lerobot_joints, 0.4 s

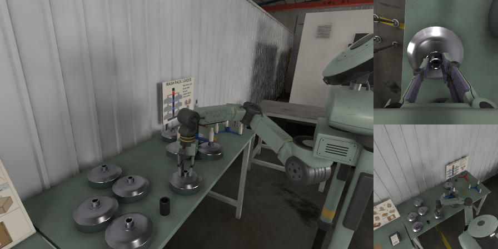R joints 41 108 -80 108 -71 93 -36, 669 127 74, 2 0 -100, 97 26 2, 28. Torso joints 602. Base. Camera 266 798 568, 49 -81 -33, -85 -52 2
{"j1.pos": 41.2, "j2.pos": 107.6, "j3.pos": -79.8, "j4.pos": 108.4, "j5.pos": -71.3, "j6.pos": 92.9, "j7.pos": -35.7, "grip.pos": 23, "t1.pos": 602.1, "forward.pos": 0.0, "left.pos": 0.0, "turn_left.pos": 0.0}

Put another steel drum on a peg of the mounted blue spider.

{"j1.pos": 49.4, "j2.pos": 108.9, "j3.pos": -73.8, "j4.pos": 121.7, "j5.pos": -78.1, "j6.pos": 86.0, "j7.pos": -29.5, "grip.pos": 13, "t1.pos": 602.4, "forward.pos": 0.0, "left.pos": 0.2, "turn_left.pos": 0.0}
